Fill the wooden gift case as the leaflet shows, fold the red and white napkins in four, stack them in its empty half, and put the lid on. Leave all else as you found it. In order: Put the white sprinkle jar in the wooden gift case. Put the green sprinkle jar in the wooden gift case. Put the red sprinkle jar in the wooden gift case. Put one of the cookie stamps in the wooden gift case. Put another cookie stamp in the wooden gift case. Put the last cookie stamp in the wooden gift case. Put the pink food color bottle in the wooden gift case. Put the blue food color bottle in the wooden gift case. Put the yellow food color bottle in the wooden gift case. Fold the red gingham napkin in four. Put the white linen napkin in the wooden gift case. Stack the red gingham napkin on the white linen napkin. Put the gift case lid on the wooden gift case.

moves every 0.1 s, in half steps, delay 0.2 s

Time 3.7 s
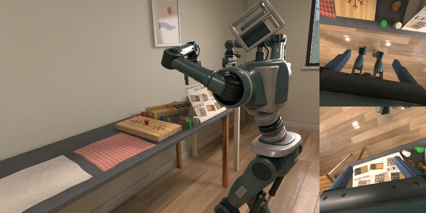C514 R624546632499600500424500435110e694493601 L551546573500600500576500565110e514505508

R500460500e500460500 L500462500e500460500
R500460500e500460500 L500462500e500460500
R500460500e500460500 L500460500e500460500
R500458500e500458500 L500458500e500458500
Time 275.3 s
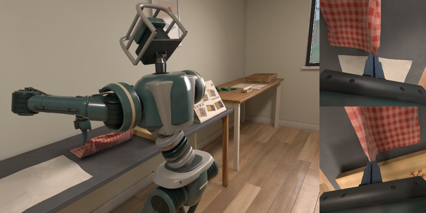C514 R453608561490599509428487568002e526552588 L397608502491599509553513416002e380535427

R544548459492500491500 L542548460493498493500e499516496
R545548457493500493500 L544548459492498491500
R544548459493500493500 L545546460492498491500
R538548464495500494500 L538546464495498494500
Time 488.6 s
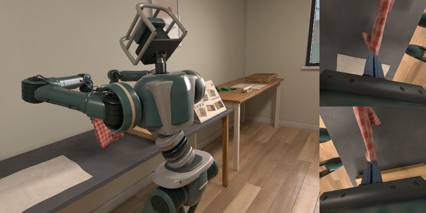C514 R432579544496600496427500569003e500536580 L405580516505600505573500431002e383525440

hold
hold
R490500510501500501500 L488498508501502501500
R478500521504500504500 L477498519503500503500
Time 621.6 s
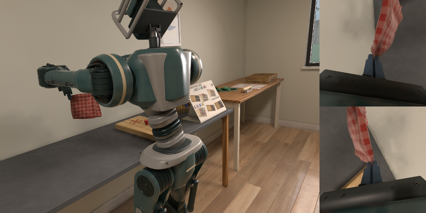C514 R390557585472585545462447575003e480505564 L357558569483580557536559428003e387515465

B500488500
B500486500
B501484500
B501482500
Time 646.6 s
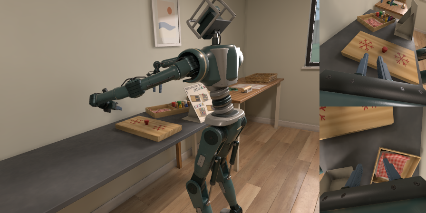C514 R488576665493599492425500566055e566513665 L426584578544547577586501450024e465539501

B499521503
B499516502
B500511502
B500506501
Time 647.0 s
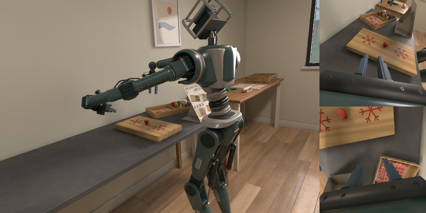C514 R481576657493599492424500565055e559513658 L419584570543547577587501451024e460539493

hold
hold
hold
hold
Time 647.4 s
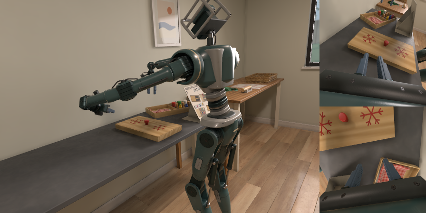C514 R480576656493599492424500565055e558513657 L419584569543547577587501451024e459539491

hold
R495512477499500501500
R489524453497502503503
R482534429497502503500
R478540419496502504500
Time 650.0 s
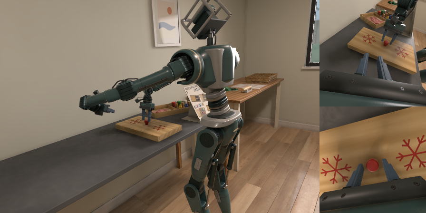C514 R468618607486598485427500569046e542537635 L418584569543547577587501451024e459539491

R500512500
hold
hold
hold
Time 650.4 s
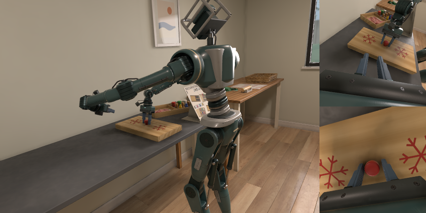C514 R468622607486598485427500569046e542539634 L419584569543547577587501451024e459539491

R500500500500500500494
hold
R500500500500500500495
hold
R500500500500500500496
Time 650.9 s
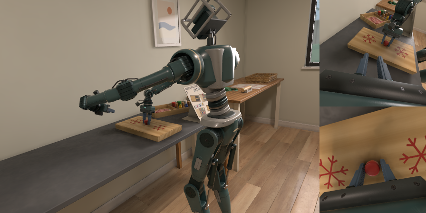C514 R468622607486598485427500569035e542539634 L418584569543547577587501451024e459539491

hold
R500500500500500500490
R500500500500500500490
R500500500500500500490
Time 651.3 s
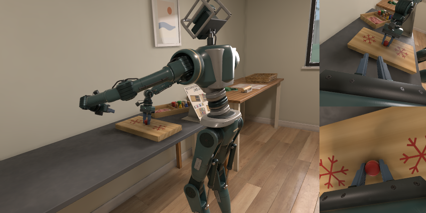C514 R468622607486598485427500569034e542539634 L419584569543547577587501451024e459539491

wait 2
R499488501
R499476501
R496460501
R497450500
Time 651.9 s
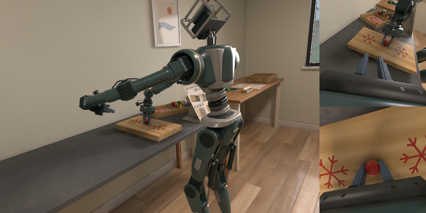C514 R468620607486598485427500569033e542538634 L418584569543547577587501451024e459539491

R497448503
R497452503
R498452504
R497452503
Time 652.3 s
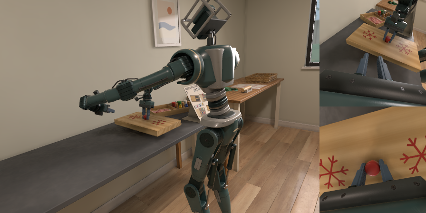C514 R467610607486598485427500569033e543532637 L418584569543547577587501451024e459539491

R496454504
R497458503
R497466503
R500476503
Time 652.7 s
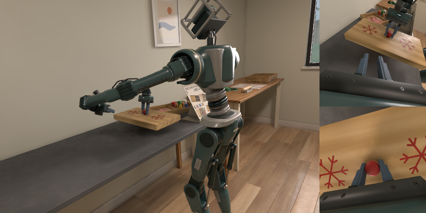C514 R466601608486598485427500569033e543527639 L418584569543547577587501451024e459539491

R499484501
R500492500500502500500
Re499492499
R500498500500500500500
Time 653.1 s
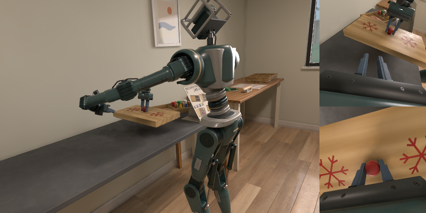C514 R466598608486598485428500569033e543525639 L418584569543547577587501451024e459539491

hold
hold
R500498503500508500500
R500498506500516500500
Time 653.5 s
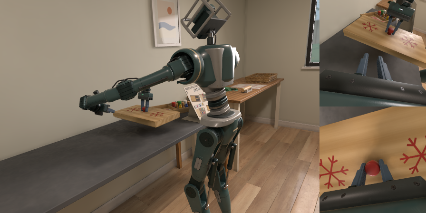C514 R466598608486598485428500569033e543525639 L418584569543547577587501451024e459539491

R500496511500522500500
R498496513500524500500
R498496513500526500500
R498496513500528500500
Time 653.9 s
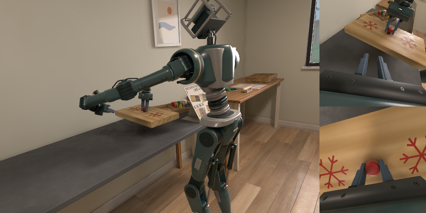C514 R466598610484598487439500579033e543524640 L418584569543547577587501451024e459539491

R498496513500528500500
R498498513500528500500
R498498513499526501500
R500496514499526501500
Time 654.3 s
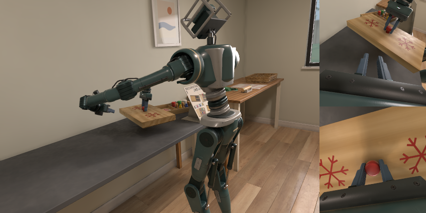C514 R465598613482598491457500590033e543523641 L418584569543547577587501451024e459539491

R501496516500528500500
R500496517500528500500
R500498517500526500500
R501496518500526500500
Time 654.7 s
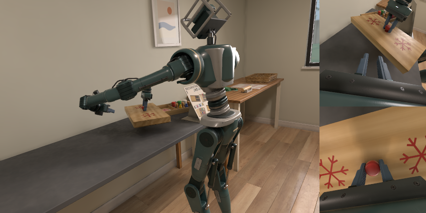C514 R465598617480598495479500598033e544522641 L418584569543547577587501451024e459539491

R502496520500528500500
R501496521500528500500
R501498521500528500500
R501498521500528500500
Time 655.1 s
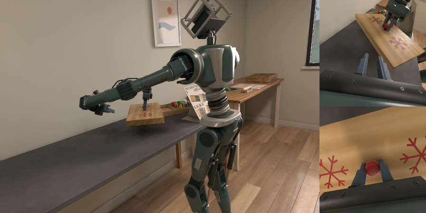C514 R465598620479598499498500600033e544520642 L418584569543547577587501451024e459539491

R502498523500528500500
R502496523500526500500
R504496524500528500500
R504496524500528500500
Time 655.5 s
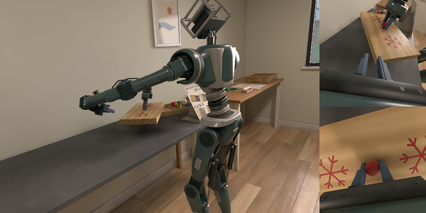C514 R465598625480598504519500598033e545520643 L418584569543547577587501451024e459539491

R502496526500528500500e500490500 Le499500499
R504496527500526500500e500490500 Le499498499
R504498527501526501500
R508498528501528501500
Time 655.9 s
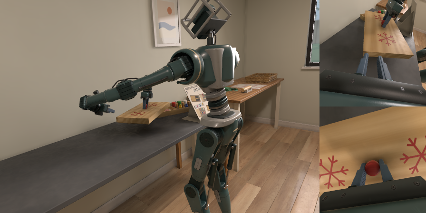C514 R466598631481598508539500592033e545518643 L418584569543547577587501451024e459539491

R508496528500528500500
R508496528500526500500
R504498518500516500500
hold
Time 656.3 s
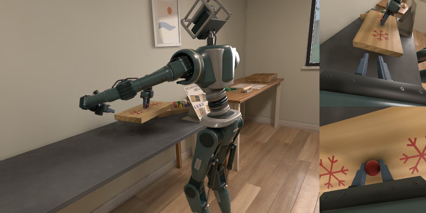C514 R467598637483598512557500582033e546518644 L418584569543547577587501451024e459539491

hold
hold
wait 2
R505496517500512500500
R512496536500524500500
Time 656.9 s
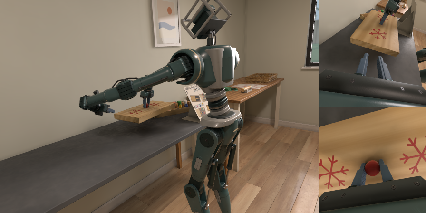C514 R468598638483598512559500581033e546518644 L418584569543547577587501451024e459539491

R520498559500530500500
R524500569500528500500
R528500576500526500500
R531498576500526500500
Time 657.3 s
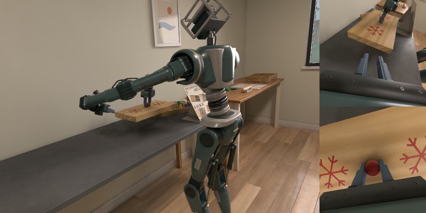C514 R470598646486598515572500569033e548518648 L418584569543547577587501451024e459539491

R532498577500526500500
R533498579503526500500
R535500577501526499500
R536498573500524500500
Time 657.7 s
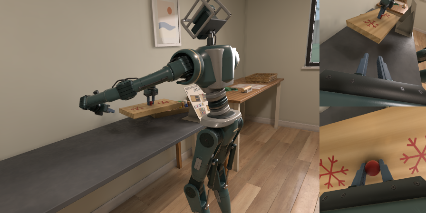C514 R477598663489598517584500554033e554518653 L418584569543547577587501451024e459539491

R542498573500518500500
R543500569500510500500
R546500569
R548498568
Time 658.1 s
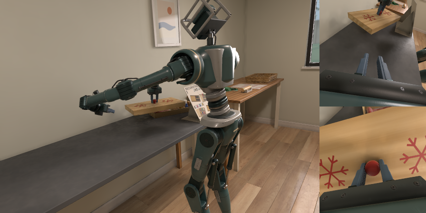C514 R485599678492598519591500541033e560519659 L418584569543547577587501451024e459539491

R551498565
R549498561
R551498562501502499500e532494519
R551500562
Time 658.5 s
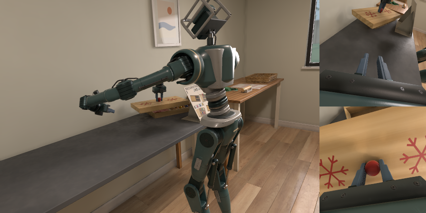C514 R495599692492598518592500540033e569519665 L418584569543547577587501451024e459539491

R551498565
R551498565
R552498564
R552500564
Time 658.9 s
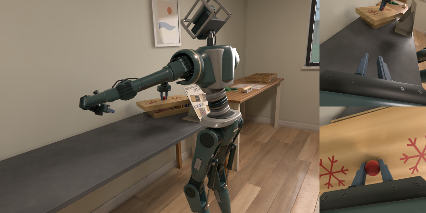C514 R506600706492598519592500540033e575519669 L418584569543547577587501451024e459539491

R549500561
R544498555
R534498542
R525498529
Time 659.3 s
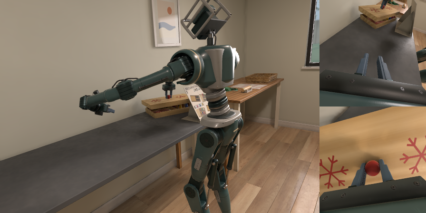C514 R516600719492598519592500540033e581522671 L418584569543547577587501451024e459539491

R514498515
R506496506
hold
hold
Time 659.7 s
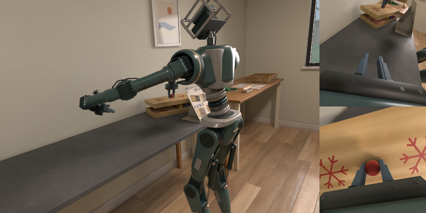C514 R521601724492598519592500539033e582523671 L418584569543547577587501451024e459539491

R499500499
R499506496
R499514496
R500516494
R502518496
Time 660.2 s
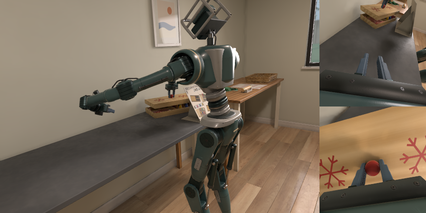C514 R521602724492598519592500539033e582524671 L418584569543547577587501451024e459539491

R500518497
R499516499
R499514499
R500512500
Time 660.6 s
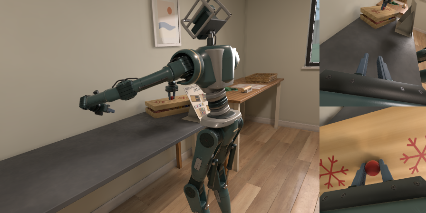C514 R521606724492598519592500539033e581526671 L418584569543547577587501451024e459539491

R500508500
hold
hold
hold
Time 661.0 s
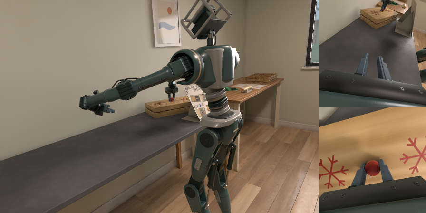C514 R521609724492598519592500539033e580528670 L418584569543547577587501451024e459539491

hold
hold
R501496499
hold
hold
R500496500
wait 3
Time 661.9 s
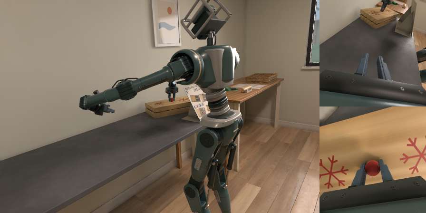C514 R521609724492598519592500539033e580528670 L418584569543547577587501451024e459539491

R499498499
R499500499
R500502497
R501502499
R500502500500502500500
R500502500
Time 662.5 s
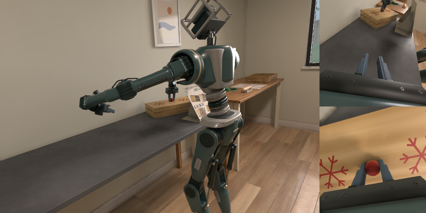C514 R521610723492598519592500539033e580528670 L418584569543547577587501451024e459539491

R500502500
hold
R500500500
R499500499
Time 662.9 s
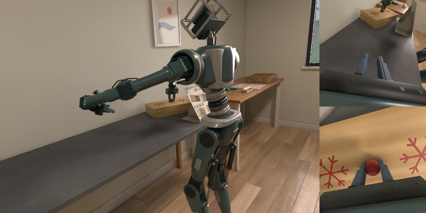C514 R521611724493598519592500538033e580529670 L418584569543547577587501451024e459539491

R499502499
hold
hold
R500498500
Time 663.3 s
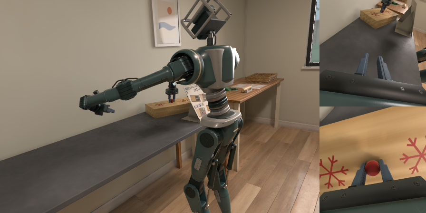C514 R521612723492598519592500538033e579530670 L418584569543547577587501451024e459539491

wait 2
R500500500
R500502500
R500504500
R500506500
R500508500
R500510500
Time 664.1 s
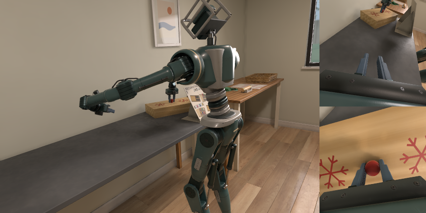C514 R521612723492598519592500538033e579530670 L419584569543547577587501451024e459539491

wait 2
R500508500
R500504500
R500500500
R500500500500500500525
hold
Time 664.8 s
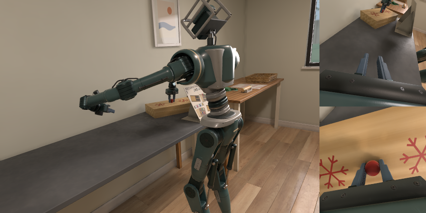C514 R521612723492598519592500538033e579530670 L419584569543547577587501451024e459539491

hold
hold
hold
hold
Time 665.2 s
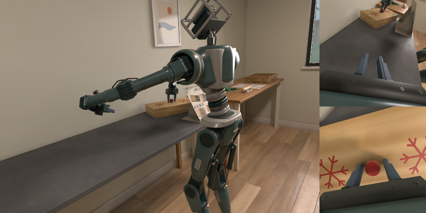C514 R521612723492598519592500538058e579530670 L418584569543547577587501451024e459539491

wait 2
R501480499500500500504
R503456497500500500511
R504434496
R503426492499500501508
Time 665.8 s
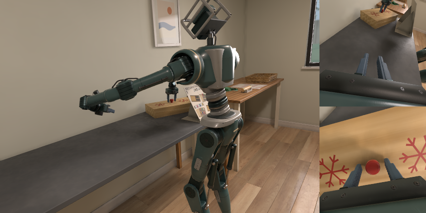C514 R521608723492598519592500538068e581527671 L418584569543547577587501451024e459539491

R503420489
R505418485499500499507e527442505
R506418480e527442502
R505420479500500500507e527448502
